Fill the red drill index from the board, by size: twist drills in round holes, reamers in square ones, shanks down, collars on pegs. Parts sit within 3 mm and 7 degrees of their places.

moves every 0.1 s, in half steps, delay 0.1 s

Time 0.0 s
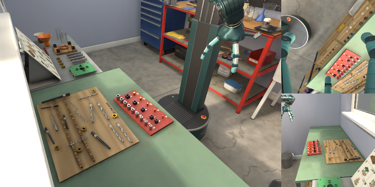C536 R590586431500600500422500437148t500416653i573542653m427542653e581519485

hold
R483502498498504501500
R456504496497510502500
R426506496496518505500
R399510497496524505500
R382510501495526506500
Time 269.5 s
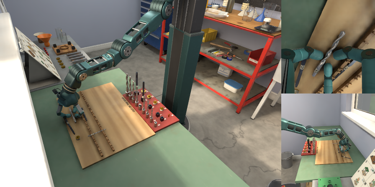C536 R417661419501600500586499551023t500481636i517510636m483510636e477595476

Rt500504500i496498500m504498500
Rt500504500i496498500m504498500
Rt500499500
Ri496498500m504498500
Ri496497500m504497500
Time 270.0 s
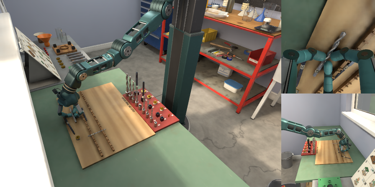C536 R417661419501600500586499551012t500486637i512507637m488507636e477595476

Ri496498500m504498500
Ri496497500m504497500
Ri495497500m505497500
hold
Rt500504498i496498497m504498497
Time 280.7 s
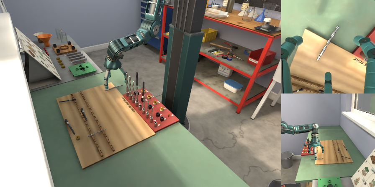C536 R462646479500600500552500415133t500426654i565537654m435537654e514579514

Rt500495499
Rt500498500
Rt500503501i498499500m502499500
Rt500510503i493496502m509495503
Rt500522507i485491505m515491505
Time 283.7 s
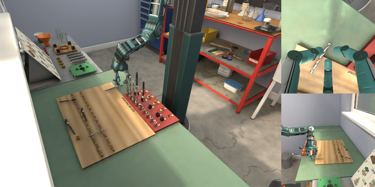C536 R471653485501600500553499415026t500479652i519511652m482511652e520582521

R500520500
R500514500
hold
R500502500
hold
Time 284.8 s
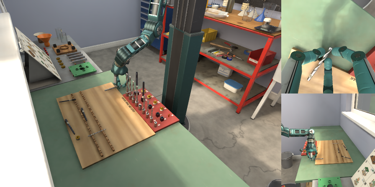C536 R471658485500600500553499415018t500484652i516509652m485508653e519581519

Rt500499500i496498500m505497500
Rt500499500i495497500m500500499
Ri495497500
Rt500501499i495497499
Rt500503499i498499499m502499500
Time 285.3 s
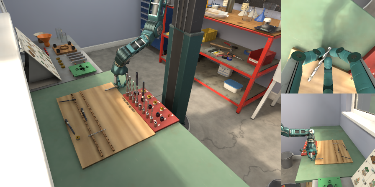C536 R471658485500600500553499415013t500483653i511506653m487507652e519581520

Rt500512495i489493493m513493494
Rt500520490i479488485m523487486
Rt500525485i473484478m526485479
Ri477487481m523487482
Ri476486481
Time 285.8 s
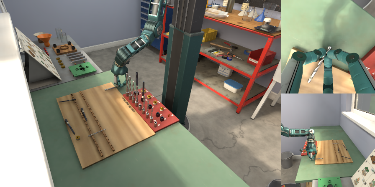C536 R471658485500600500553499415002t500486652i505503650m494503649e519581520

hold
hold
Rt500521488i480488484m520489485
Rt500510494i492495493m508496494
Rt500497499i507504500m493504501
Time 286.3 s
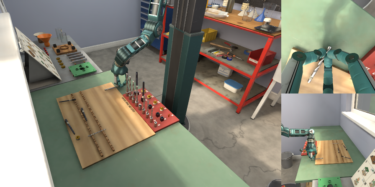C536 R471658485500600500553499415002t500486652i505503650m494503650e519581520

Rt500493500i513508502m487507503
Rt500493501
hold
hold
hold
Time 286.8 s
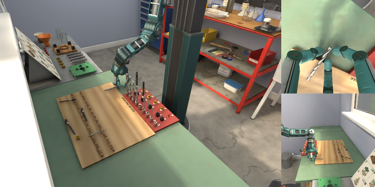C536 R471658485500600500553499415026t500478653i518510652m482510652e519581520

hold
Rt500501500
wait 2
R500486500
R500468500
R500454500
R500448500
R500448500
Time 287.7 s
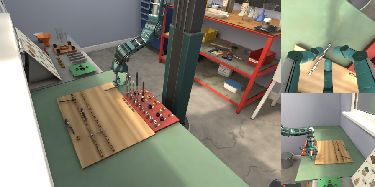C536 R471652485500600500553499415026t500479653i519511652m481511652e520582521

R500454500
R500472500
hold
hold
hold
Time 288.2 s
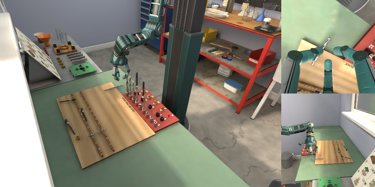C536 R471643485501600500553499415026t500479653i519511652m481511652e521582522

R497524500502502501500
R496548499502504501500
R496554499
R496546499
R498538499
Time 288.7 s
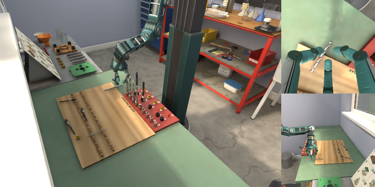C536 R470652485500600501551500414026t500479653i519511652m481511652e520581520

R500530500
R500522500
R500514500
hold
R500502500
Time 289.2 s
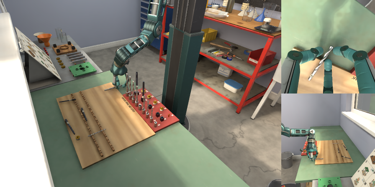C536 R470658485500600500551500414026t500479653i519511652m482510652e518581518

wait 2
Rt500505500i496498500m503498501
hold
Rt500506500i496498500m504498500
R498500499t500506500i496498500m505497500
Rt500505500i496498500m505497500
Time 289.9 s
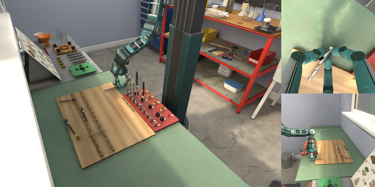C536 R470658485500600500551500414017t500484653i515509652m485508653e518581519

Rt500500499i496497500m501500500
Ri495497500
Rt500500499i494497499
Rt500508497i494497496m509495496
Rt500518492i485491489m520489489
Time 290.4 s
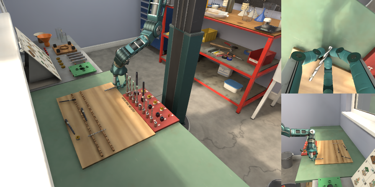C536 R470658485500600500551500414013t500484653i511506653m487508653e518581518

Rt500525486i477486481m527484480
Rt500527484i477486482m525485481
Rt500526485i478487483m523487482
hold
hold
R500492500
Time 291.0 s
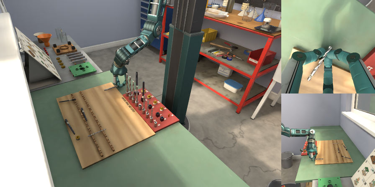C536 R470658485500600500551500414003t500485653i506503649m494503649e518581518

R500486500
R500480500
R502476501
R502474501
R500478500
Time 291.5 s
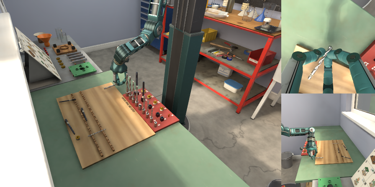C536 R470654485500600500551500414003t500485653i506503649m494503649e519581519

R500486500
hold
hold
hold
R498472496502490501500
R496442492506476505500
